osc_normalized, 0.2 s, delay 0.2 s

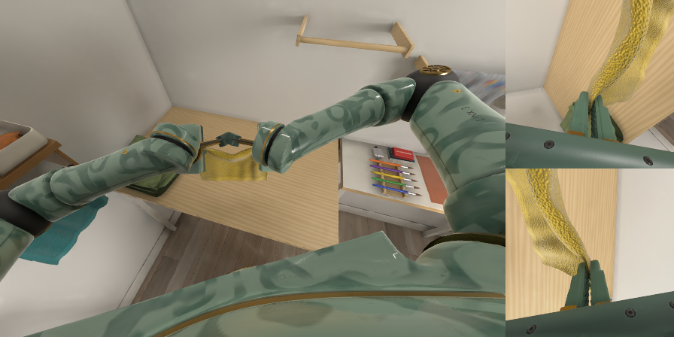R 430 -134 1091, 67 -12 -73, 72 -15 68, 5. L 469 44 1088, 67 -12 -74, -72 15 -67, 6. Base. Head -14 54. Camera 108 -18 1458, 56 -14 -81, -25 -97 0

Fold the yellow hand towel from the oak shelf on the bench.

[0.010, -0.131, -0.068, 0.020, 0.018, -0.166, 1.00, 0.120, -0.177, -0.066, 0.010, 0.028, -0.169, 0.88, 0.000, 0.000, 0.000, 0.000, 0.000]
